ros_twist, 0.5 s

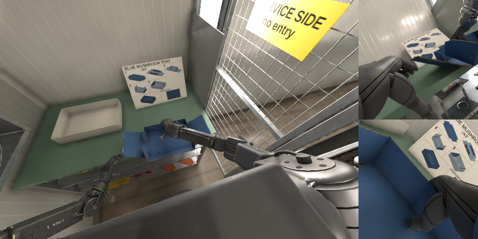R 547 -54 21, 20 4 -98, 96 20 20, 45, tips 12 11 104, 18 68 106, 3 69 105, -11 68 102, -23 71 92. L 382 226 32, 49 -47 -74, -77 17 -62, 81, tips 12 11 103, 18 -89 104, 3 -90 105, -11 -91 102, -24 -88 86. Base. Camera 120 -20 702, 56 -17 -81, -29 -96 0

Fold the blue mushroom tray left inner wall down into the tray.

right_twist: {linear: {x: 0.000, y: 0.000, z: 0.000}, angular: {x: 0.00, y: 0.00, z: 0.00}}
right_gripper: {position: 0.048}
right_thumb: {thumb_x: 0.002, thumb_y: 0.001, thumb_z: 0.000}
right_index: {index_x: -0.002, index_y: -0.001, index_z: 0.000}
right_middle: {middle_x: 0.000, middle_y: 0.000, middle_z: 0.000}
right_ring: {ring_x: 0.000, ring_y: 0.000, ring_z: 0.000}
right_little: {little_x: 0.000, little_y: 0.000, little_z: 0.000}
left_twist: {linear: {x: -0.012, y: -0.153, z: 0.124}, angular: {x: 0.00, y: 0.00, z: 0.01}}
left_gripper: {position: 0.081}
left_thumb: {thumb_x: 0.000, thumb_y: 0.000, thumb_z: 0.000}
left_index: {index_x: 0.000, index_y: 0.000, index_z: 0.000}
left_middle: {middle_x: 0.000, middle_y: 0.000, middle_z: 0.000}
left_ring: {ring_x: 0.000, ring_y: 0.000, ring_z: 0.000}
left_little: {little_x: 0.000, little_y: 0.000, little_z: 0.000}
cmd_vel: {linear: {x: 0.000, y: 0.000}, angular: {z: 0.000}}
